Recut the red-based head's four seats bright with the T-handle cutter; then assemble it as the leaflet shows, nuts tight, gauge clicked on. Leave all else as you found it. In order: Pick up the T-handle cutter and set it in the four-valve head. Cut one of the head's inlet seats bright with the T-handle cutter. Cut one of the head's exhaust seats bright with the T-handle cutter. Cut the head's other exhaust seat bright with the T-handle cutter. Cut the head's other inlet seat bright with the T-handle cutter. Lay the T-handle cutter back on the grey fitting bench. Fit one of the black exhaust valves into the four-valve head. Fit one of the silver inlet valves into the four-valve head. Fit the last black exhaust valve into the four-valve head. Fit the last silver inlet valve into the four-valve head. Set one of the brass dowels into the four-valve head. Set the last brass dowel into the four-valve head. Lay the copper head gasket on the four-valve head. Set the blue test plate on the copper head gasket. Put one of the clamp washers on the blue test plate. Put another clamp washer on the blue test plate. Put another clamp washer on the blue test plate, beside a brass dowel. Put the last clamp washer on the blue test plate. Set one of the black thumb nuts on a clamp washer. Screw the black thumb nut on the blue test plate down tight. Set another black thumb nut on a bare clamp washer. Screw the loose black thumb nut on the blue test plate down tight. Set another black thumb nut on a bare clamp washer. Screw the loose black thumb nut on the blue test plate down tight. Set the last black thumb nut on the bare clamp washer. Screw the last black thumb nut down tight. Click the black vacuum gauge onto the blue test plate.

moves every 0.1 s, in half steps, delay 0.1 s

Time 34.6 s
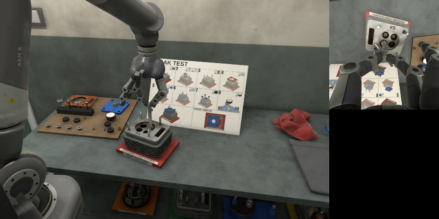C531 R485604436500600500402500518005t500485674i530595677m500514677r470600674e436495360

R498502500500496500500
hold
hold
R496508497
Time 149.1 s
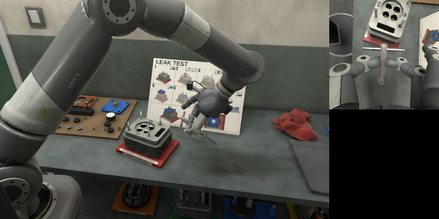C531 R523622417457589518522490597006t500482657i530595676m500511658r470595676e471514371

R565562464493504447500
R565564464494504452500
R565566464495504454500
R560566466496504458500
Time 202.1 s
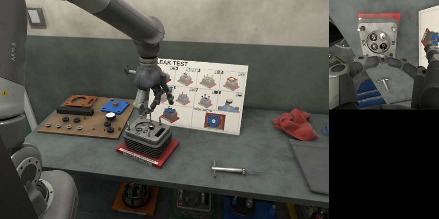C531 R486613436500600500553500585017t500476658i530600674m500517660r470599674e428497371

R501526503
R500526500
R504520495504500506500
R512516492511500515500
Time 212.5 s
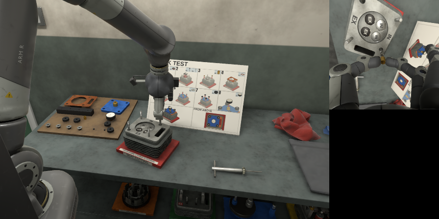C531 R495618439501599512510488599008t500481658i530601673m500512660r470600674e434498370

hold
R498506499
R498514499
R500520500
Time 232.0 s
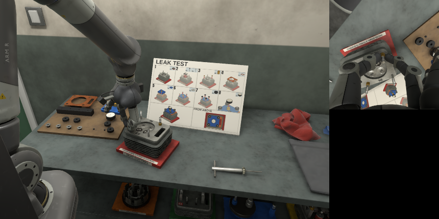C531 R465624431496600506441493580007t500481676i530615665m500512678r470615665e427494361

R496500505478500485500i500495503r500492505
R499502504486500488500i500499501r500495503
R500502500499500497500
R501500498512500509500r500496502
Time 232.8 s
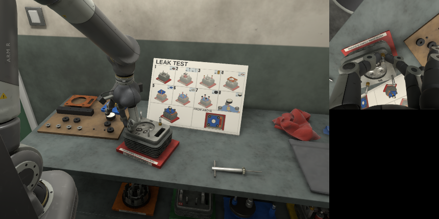C531 R465624430493599508441489580007t500481676i530610669m500512678r470603672e428494360

R499500502493500495500
R499500502495500496500
R500500500
hold
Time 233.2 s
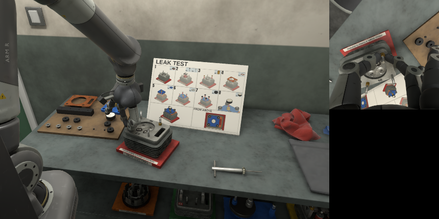C531 R464624431495600506441492580007t500481676i530610669m500512678r470601674e428494361

hold
Rt500503499i500501500m500496499
Rt500501500m500499500
Rt500498500m500501500
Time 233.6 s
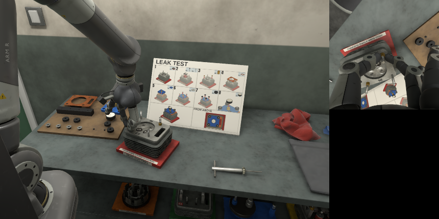C531 R464624431495600506441492580008t500481676i530610669m500512678r470600674e428494361

Rt500497500i500500501m500503500
Rt500496500i500500501m500504500
Rt500495500i500504498m500508500r500507496
Rt500498500i500509493r500515491
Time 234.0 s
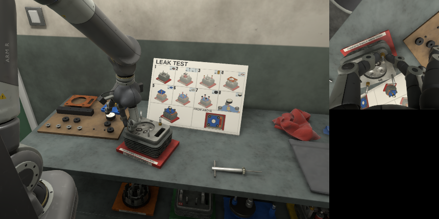C531 R464624431495600506441492580013t500478676i530610669m500515678r470600674e428494360

Rr500516490
Ri500509492r500515489
Ri500508493r500510492
Ri500509492r500507494
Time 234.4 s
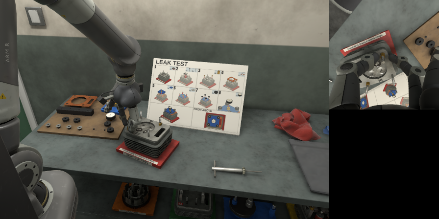C531 R464624431495600506441492580022t500476676i530617664m500521678r470618662e428494360

Rr500504496
Ri500505496
Ri500504496r500502499
Ri500503497
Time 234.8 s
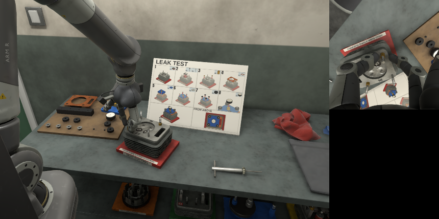C531 R464624431495600506441492580022t500476676i530623659m500521678r470624657e428494360

Ri500501499
hold
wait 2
Rt500506500m500494500
hold
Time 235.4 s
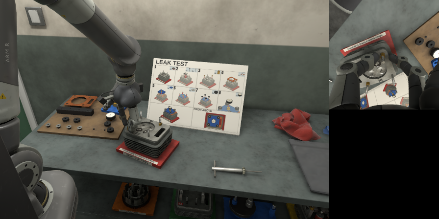C531 R464624431495600506441492580022t500476676i530625657m500521678r470625657e428494360

Rt500506500m500494500
Rt500506500m500494500
Rt500501499m500494499
Rt500500499m500494499
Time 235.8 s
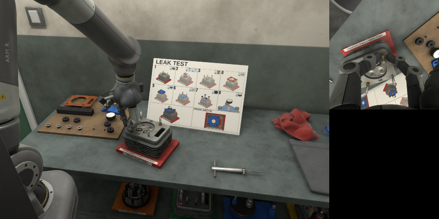C531 R465624430495600506441492580009t500481677i530624657m500514679r470625657e428494360

Rt500504498m500496498
Rt500508498i500496504m500493497r500496503
Rt500509498i500493506r500493506
R500498500i500493506r500493506
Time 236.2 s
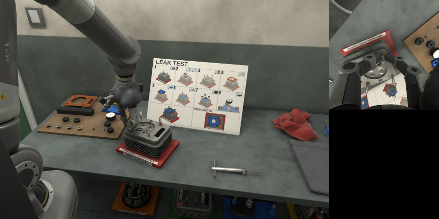C531 R465624431495600506441492580007t500482676i530623659m500512678r470622659e428494361

R497498501493500495500t500507498i500492506m500493497r500492506
R497500503483500489500i500492506r500492506
R496502505480500486500i500492506m500492497r500492506
R498502506486500488500i500492505r500492505
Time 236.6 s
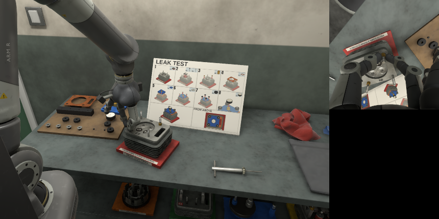C531 R464624431501600498441502580007t500482676i530613666m500513678r470613666e427495364

R499500502497500497500
R501500498512500509500r500495503
R501500496521500517500i500496502r500495503
R501500496525500519500i500495503r500495503
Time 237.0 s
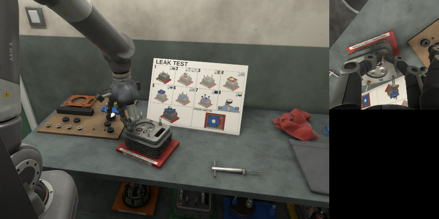C531 R464624431501600498441503580007t500482677i530606671m500513678r470606671e427494363

R501500498517500511500
R500500500502500501500i500496502
R499500502493500495500
hold
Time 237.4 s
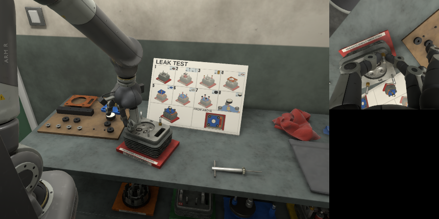C531 R465624431494600508441490580007t500482677i530601674m500513678r470602673e428494360

hold
Rt500505498m500494498r500499500
Rt500502499m500498499
Rt500499500m500501500r500501500
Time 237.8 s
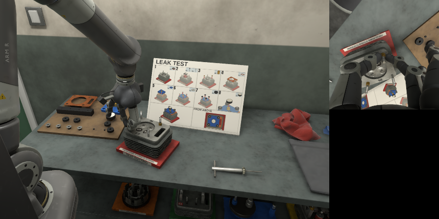C531 R465624431495600507441492580007t500482677i530600674m500513678r470601674e428494360

Rt500498500m500502500r500501500
Rt500496500m500503500
Rt500495500m500504500
Rt500495500i500512493m500506500r500511493
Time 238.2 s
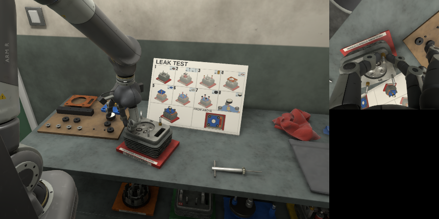C531 R465624431495600507441492580013t500479677i530600674m500516679r470602673e428494360

Rt500498499i500516490r500515490
Ri500518488r500518487
Ri500514490r500513490
Ri500510493r500509493
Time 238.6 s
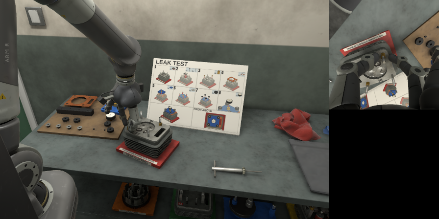C531 R465624431495600507441492580021t500477676i530614665m500521679r470615665e428494360

Rr500505496
Ri500502498
hold
Ri500502498
Ri500503497r500501499
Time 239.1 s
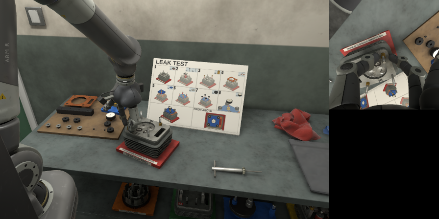C531 R465624431495600507441492580021t500477676i530622659m500521679r470623659e428494360

hold
hold
Ri500504496r500502498
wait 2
Rt500505500i500503498m500494499r500502498
hold
Rm500494500
Rt500505500m500495500
Rt500505500m500495500
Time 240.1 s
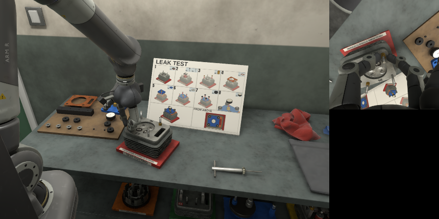C531 R465624431495600507441492580011t500481676i530624657m500515678r470622659e428494360

Rt500499500m500495500
Rt500502499i500499501m500496498r500502498
Rt500505497i500493506m500492496r500498502
Rm500494497r500494504
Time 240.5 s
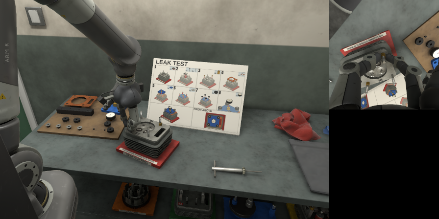C531 R465624431495600507441492580008t500481676i530624657m500513678r470622660e428494360

Rt500507498i500492506m500493497r500493506
R497498501493500495500i500492506r500494505
R497500503482500486500t500505499i500492506r500497502
R496500505478500485500i500492505
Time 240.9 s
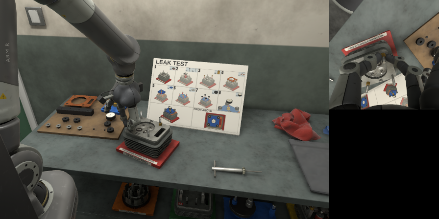C531 R464624430498600503441496580007t500483676i530614665m500513678r470613667e427494361

R499502504485500490500i500492505r500499501
R500502500499500497500i500492505
R501500498512500509500t500506498i500492504
R501498496519500516500
